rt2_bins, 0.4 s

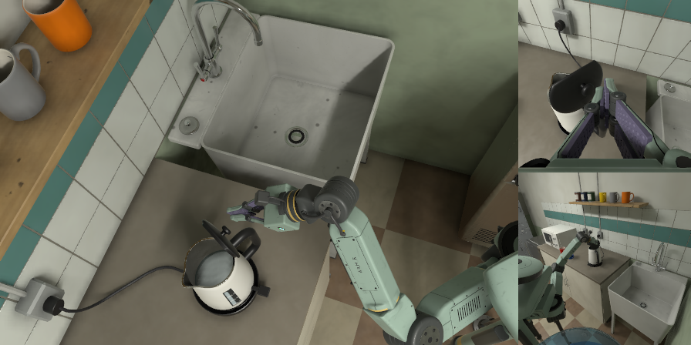R 535 560 320, 45 72 -53, 87 -49 8, 0. Camera 136 553 1283, 44 -7 -90, -41 -90 -13

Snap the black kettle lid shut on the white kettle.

0 118 157 123 128 128 128 254
